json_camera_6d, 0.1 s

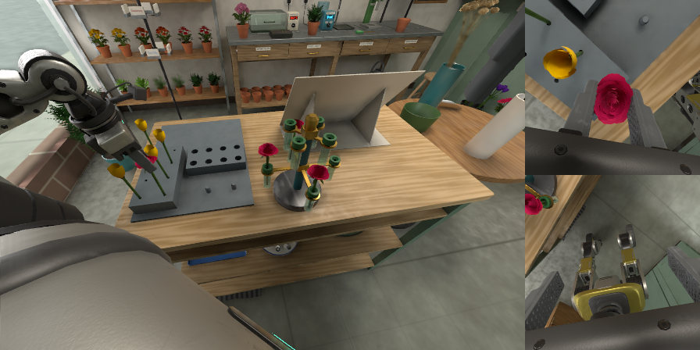R 227 -50 127, 0 67 74, 87 37 -33, 110. L -276 -30 447, 15 55 82, 64 57 -51, 31. Base. Head 30 48. Camera 484, 0 -67 -74
{"right": {"position": [0.227, -0.050, 0.127], "rotation": [0.500, -0.644, 0.579, 0.866, 0.373, -0.334], "gripper": 0.110}, "left": {"position": [-0.276, -0.030, 0.447], "rotation": [0.751, -0.603, 0.268, 0.642, 0.574, -0.508], "gripper": 0.031}, "base": [0.000, 0.000, 0.000], "head": [0.523, 0.838]}

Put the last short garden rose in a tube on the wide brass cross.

{"right": {"position": [0.227, -0.050, 0.128], "rotation": [0.500, -0.644, 0.579, 0.866, 0.372, -0.334], "gripper": 0.110}, "left": {"position": [-0.264, -0.056, 0.425], "rotation": [0.757, -0.598, 0.264, 0.636, 0.578, -0.511], "gripper": 0.030}, "base": [0.000, 0.000, 0.000], "head": [0.522, 0.838]}
